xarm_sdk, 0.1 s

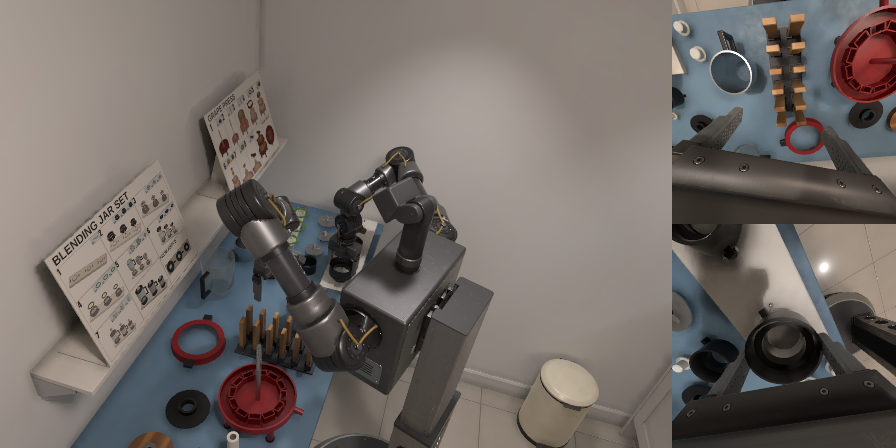R 400 -323 75, 0 0 -100, -100 -2 0, 91. L 411 80 271, 0 0 -100, 0 100 0, 110. Base. Camera -281 976 1364, 39 -70 -60, -83 -55 10
right.set_servo_cartesian([399.9, -322.9, 75.3, 179.9, -0.1, -88.8])
right.set_gripper_position(704)
left.set_servo_cartesian([410.7, 80.1, 270.6, 180.0, 0.0, -180.0])
left.set_gripper_position(850)
base.move(0.0, 0.0, 0.0)

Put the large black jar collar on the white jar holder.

right.set_servo_cartesian([399.4, -323.8, 73.1, 179.9, 0.0, -88.8])
right.set_gripper_position(629)
left.set_servo_cartesian([410.8, 80.1, 270.5, 180.0, 0.0, -180.0])
base.move(0.2, 0.0, 0.0)
